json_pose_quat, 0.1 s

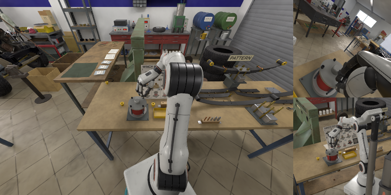R 538 -100 144, -1 18 -98, 9 98 18, 1, tips 21 54 176, 34 77 178, 9 76 178, -14 61 80, -31 59 72. Base. Camera 16 120 650, 66 -31 -69, -42 -91 0
{"arm": {"position": [0.538, -0.100, 0.144], "rotation": [0.010, -0.042, -0.995, -0.089], "gripper": 0.001, "thumb": [0.021, 0.054, 0.176], "index": [0.034, 0.077, 0.178], "middle": [0.009, 0.076, 0.178], "ring": [-0.014, 0.061, 0.080], "little": [-0.031, 0.059, 0.072]}, "base": [0.000, 0.000, 0.000]}

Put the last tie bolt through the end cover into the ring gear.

{"arm": {"position": [0.537, -0.099, 0.137], "rotation": [0.010, -0.042, -0.996, -0.079], "gripper": 0.000, "thumb": [0.023, 0.062, 0.174], "index": [0.032, 0.072, 0.176], "middle": [0.008, 0.073, 0.176], "ring": [-0.015, 0.061, 0.080], "little": [-0.030, 0.059, 0.073]}}
